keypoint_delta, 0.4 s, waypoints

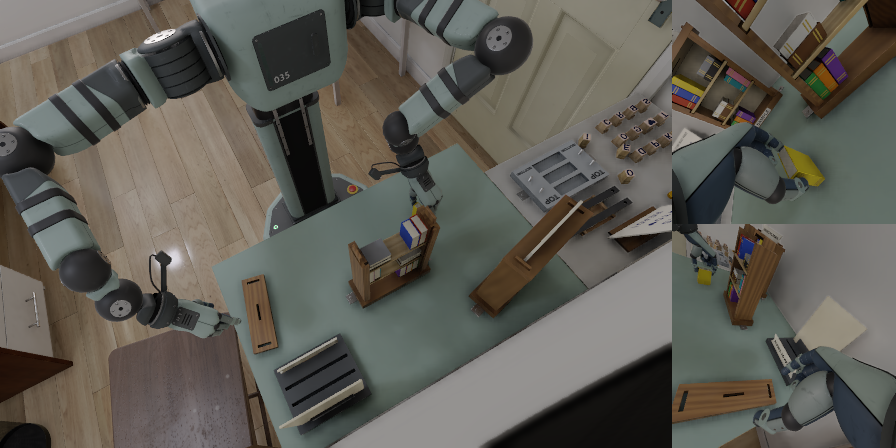R -297 750 191, 14 95 27, 89 -1 -45, 37, tips 13 5 105, 12 73 106, 5 37 62, -8 34 56. L 139 840 463, 0 100 1, -63 0 78, 23, tips 13 -15 104, 12 -65 105, 5 -36 61, -8 -34 54. Base. Camera 891, -8 89 46, 100 9 0

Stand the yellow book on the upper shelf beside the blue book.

R499500500498500502505500497i500500500m500500499r500500499 L498491499510499489491499513t501486497i502513498m500500496r500500496 B500500500
